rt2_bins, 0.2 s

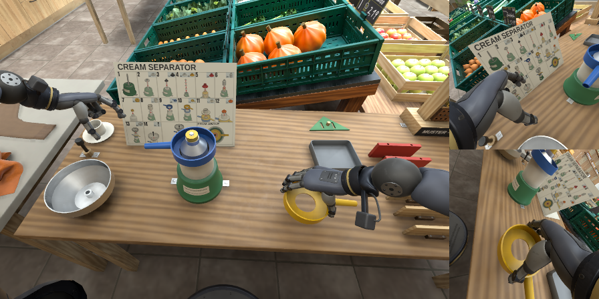R 412 -169 877, 0 0 -100, 44 90 0, 96, tips 15 -19 120, 22 113 120, 4 110 124, -13 106 122, -28 104 102. L 527 423 968, -12 -46 -88, -96 27 -1, 84, tips 15 3 124, 24 -97 125, 6 -96 125, -10 -40 66, -21 -40 59. Base. Head 9 50. Camera 125 12 1406, 63 10 -77, 15 -99 0

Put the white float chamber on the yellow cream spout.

0 132 153 157 128 128 128 1 128 127 128 128 128 128 128 128 128 128 129 128 128 128 128 143 153 119 144 125 151 31 128 128 128 128 128 128 128 128 128 128 128 128 128 128 128 128 128 128 128 128
